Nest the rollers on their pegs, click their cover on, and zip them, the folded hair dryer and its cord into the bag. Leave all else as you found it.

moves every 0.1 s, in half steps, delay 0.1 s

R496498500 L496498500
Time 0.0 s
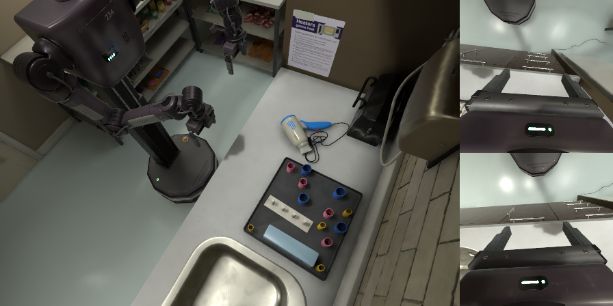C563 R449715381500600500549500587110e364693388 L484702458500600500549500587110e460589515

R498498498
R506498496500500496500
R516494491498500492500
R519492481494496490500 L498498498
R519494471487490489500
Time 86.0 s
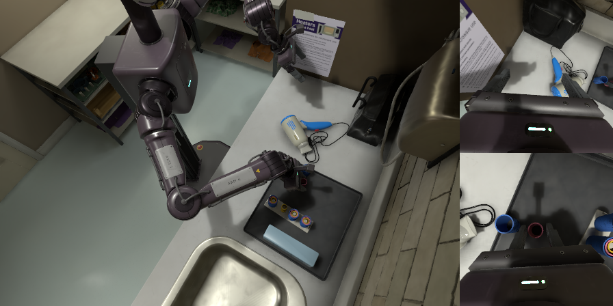C563 R542746334550587495490500400041e444672299 L549693433563577490485500401110e491624511

R499498503500500500483
hold
hold
hold
hold
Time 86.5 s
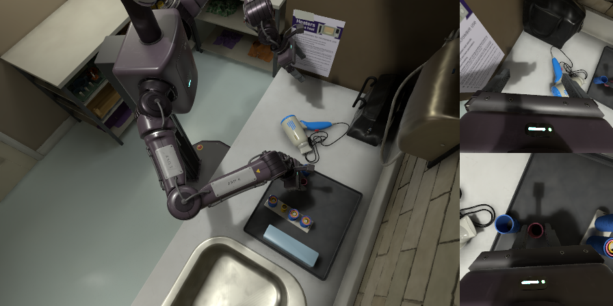C563 R543746334550587495490500400028e444672299 L549693434563577490485500401110e491624511

hold
R498492501500500500496
R498462501
R496430501
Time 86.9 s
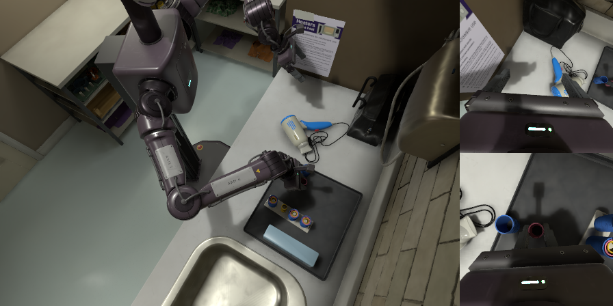C563 R542745334550587495490500400028e444672299 L549693434563577490485500401110e491624511

R491412497
R483414486500502500500
R462444459500510500500
R442480434500516500500
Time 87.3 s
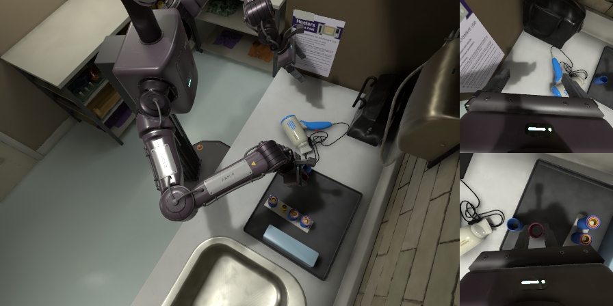C563 R540728331550586495489500401028e442666297 L549693434563577490485500401110e491624511

R430500423500516500500
R433502425500516500500
R445504438500514500500
R460506458498510501500
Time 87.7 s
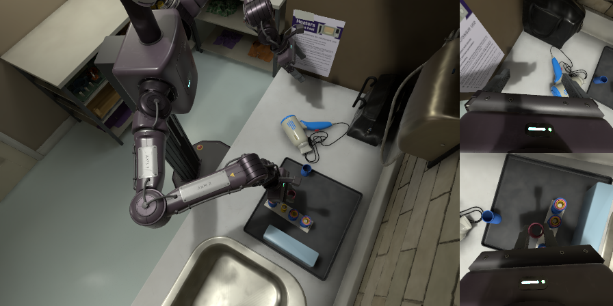C563 R525728313549586488475501403028e423657292 L548692433563577490485500401110e491624511

R476512478
R489518491
R495512497
R496504499
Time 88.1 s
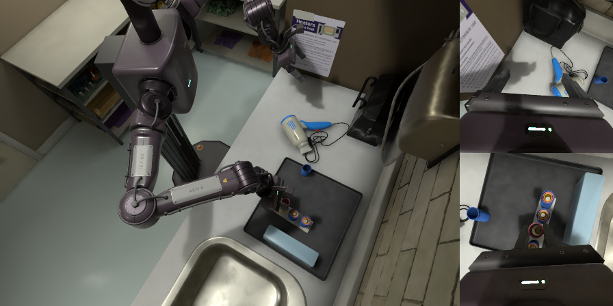C563 R522731310548587486474500404028e420655292 L549693434563577490485500401110e491624511

hold
hold
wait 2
R499500503
R498504501
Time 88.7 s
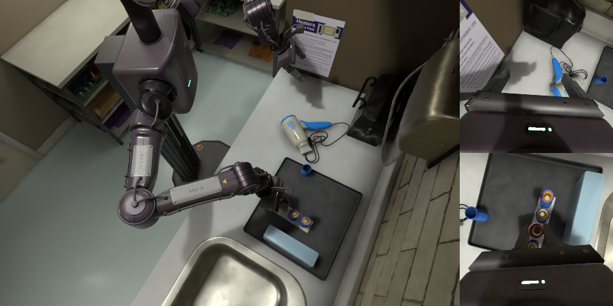C563 R522731310548587486474500404028e420655292 L549693434563577490485500401110e491624511

R496520501
R496534501
R499540503
R499542503
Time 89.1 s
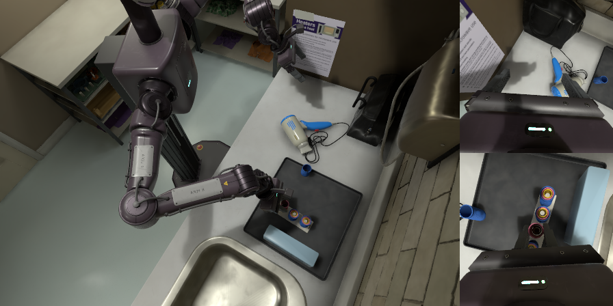C563 R521735309548587486474500404028e420656292 L549693434563577490485500401110e491624511

R499536503
R497528503500500500510
R496514501
hold
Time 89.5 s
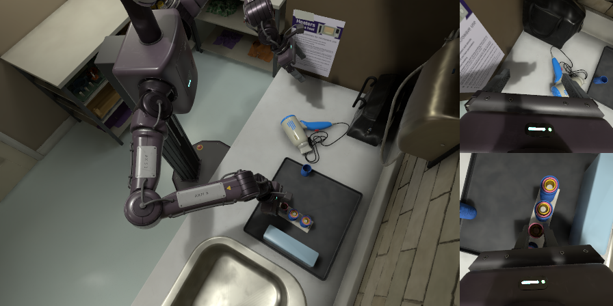C563 R522744309548587486474500404028e421658292 L549693433563577490485500401110e491624511

R499498503
hold
hold
R499494503
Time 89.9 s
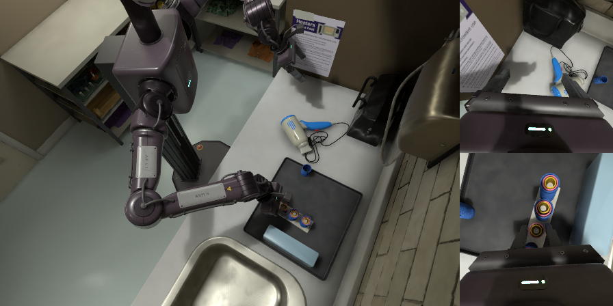C563 R521745309548587486474500404038e422659292 L549693434563577490485500401110e491624511

R497476503
R496458501
R498452501
R502456508500500500511
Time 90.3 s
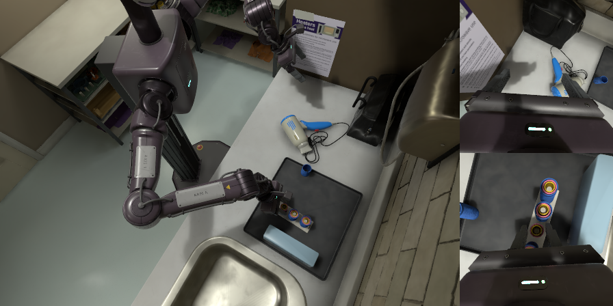C563 R521739309548587486473500404038e420657292 L549693434563577490485500401110e491624511

R523466539500496500500
R547474571500492500500
R561484588500488500500e584540514
R565490593500488500500e593536521
